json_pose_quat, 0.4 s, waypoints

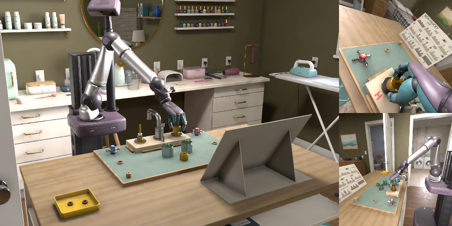R 485 308 89, -1 -1 -100, 89 46 -1, 47, tips 14 16 124, 24 78 126, 6 77 125, -10 40 66, -21 39 59. Base. Camera 2002 -533 674, -85 45 -28, 47 89 1
{"arm": {"position": [0.485, 0.308, 0.089], "rotation": [0.003, -0.520, -0.854, 0.006], "gripper": 0.047, "thumb": [0.014, 0.016, 0.124], "index": [0.024, 0.078, 0.126], "middle": [0.006, 0.077, 0.125], "ring": [-0.010, 0.040, 0.066], "little": [-0.021, 0.039, 0.059]}, "base": [0.000, 0.000, 0.000]}

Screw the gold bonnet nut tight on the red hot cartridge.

{"arm": {"position": [0.487, 0.308, 0.092], "rotation": [-0.001, -0.202, -0.979, 0.002], "thumb": [0.014, 0.015, 0.124], "ring": [-0.010, 0.041, 0.065]}}
